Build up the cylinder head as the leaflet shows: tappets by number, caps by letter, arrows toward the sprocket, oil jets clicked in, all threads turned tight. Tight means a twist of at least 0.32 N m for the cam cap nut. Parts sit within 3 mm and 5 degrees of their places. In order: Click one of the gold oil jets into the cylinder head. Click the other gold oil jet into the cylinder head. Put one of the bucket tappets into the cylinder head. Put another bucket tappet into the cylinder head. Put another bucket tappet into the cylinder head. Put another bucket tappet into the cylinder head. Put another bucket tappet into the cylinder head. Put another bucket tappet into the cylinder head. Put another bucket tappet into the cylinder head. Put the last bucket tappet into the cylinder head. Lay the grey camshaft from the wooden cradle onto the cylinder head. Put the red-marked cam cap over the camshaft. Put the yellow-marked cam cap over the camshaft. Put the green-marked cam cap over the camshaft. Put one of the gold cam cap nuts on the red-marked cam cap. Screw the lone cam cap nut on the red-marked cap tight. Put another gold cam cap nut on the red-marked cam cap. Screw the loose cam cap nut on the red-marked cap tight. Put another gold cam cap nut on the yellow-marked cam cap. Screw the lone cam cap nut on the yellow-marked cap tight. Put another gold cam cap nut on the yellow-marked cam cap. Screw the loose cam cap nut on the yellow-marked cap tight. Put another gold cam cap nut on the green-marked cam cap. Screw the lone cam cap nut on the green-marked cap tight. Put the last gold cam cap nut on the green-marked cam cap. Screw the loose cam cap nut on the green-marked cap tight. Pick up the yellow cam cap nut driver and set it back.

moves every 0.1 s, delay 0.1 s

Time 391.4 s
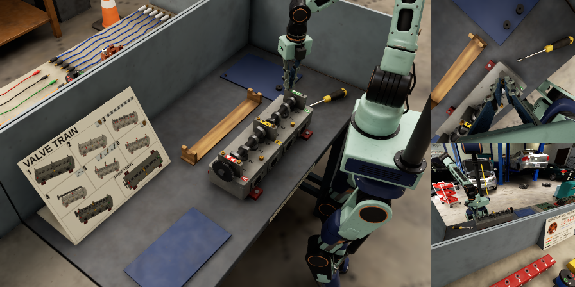C546 R563740559500600500593500536009e634620546

hold
hold
hold
hold
R499500500500523500500
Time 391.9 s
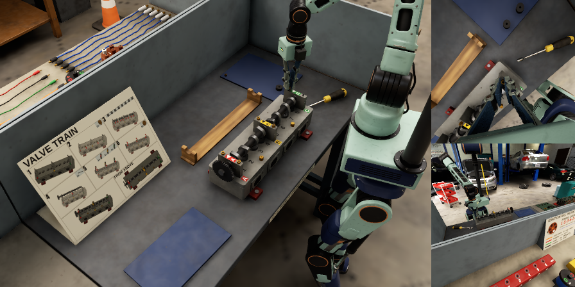C546 R563741559500600500593500536009e634620546

R500501500500546500500
R499501500501554499500
R499501500501555499500
R499501500500554499500
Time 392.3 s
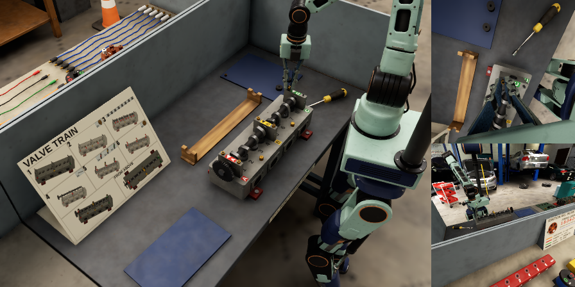C546 R563741559500600500596500472009e626614536

R499501500500555499500
R499501500501555499500e487494485
R499501500501555499500
R499501500500554500500
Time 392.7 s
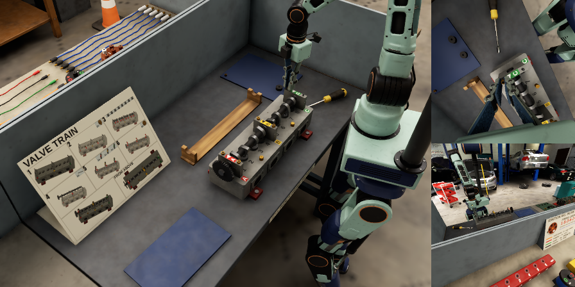C546 R563741559500600500543500410009e620612529

R499501500500554500500
R499501500500554499500
R499501500500555499500
R499501500500555499500e495499495
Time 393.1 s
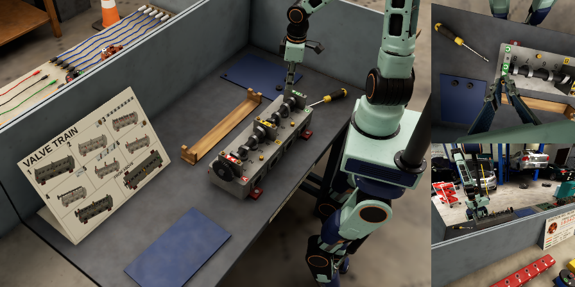C546 R563740559500600500462500407009e616611524

R499501501501555500500
R500501501501555500500
R500501501500554499500
R500501501500556499500
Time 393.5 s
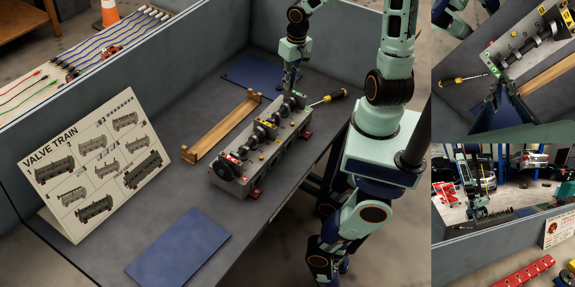C546 R563740559500600500406500466009e614610522

R500501501500556499500
R500501501501555500500e498499499
R500501501501554499500
R500501501500555499500
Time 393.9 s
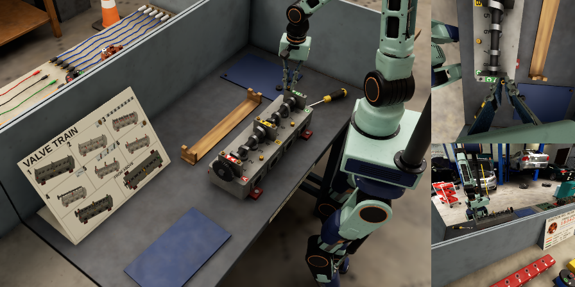C546 R563740559500600500412500548009e613610521

R500501501500555499500
R500501501501555499500
R500501501501554499500
R500501501501554500500
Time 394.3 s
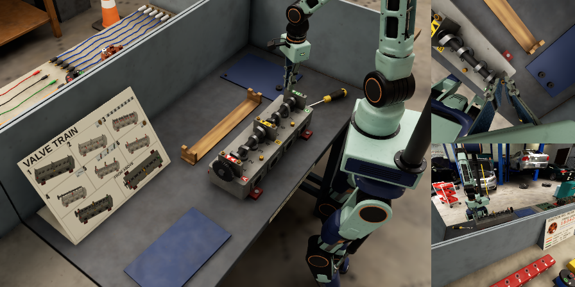C546 R563740559500600500487500599009e611610519

R500500501501551500500
R500499501500531499500
R500497501500510499500
hold
